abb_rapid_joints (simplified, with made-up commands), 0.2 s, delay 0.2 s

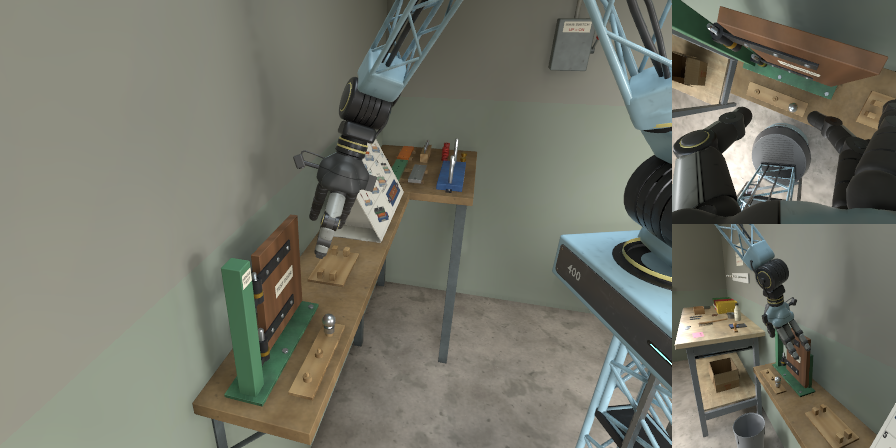R joints 5 27 -37 122 59 43 13, 584 -261 236, 33 18 -93, -10 -97 -22, 76, tips 0 -56 176, 30 124 157, 0 43 178, -30 123 159. Torso joints 617. Camera 633 537 668, -8 -89 -45, -99 10 -1
MoveAbsJ [4.9,26.9,-36.6,121.9,58.7,43.0,13.5], v10, fine, tool0;
g_MoveTo 76.4;
Set_thumb [0.0,-56.3,176.0];
Set_index [30.3,124.4,157.1];
Set_middle [0.0,43.3,178.1];
Set_ring [-30.3,122.9,158.6];
Set_torso [616.8];

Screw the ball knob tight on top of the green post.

MoveAbsJ [-1.0,31.1,-40.4,122.0,58.0,39.4,32.9], v150, fine, tool0;
g_MoveTo 65.7;
Set_thumb [0.0,-49.3,176.0];
Set_index [30.3,123.3,158.7];
Set_middle [0.0,36.9,177.7];
Set_ring [-30.3,124.0,157.5];
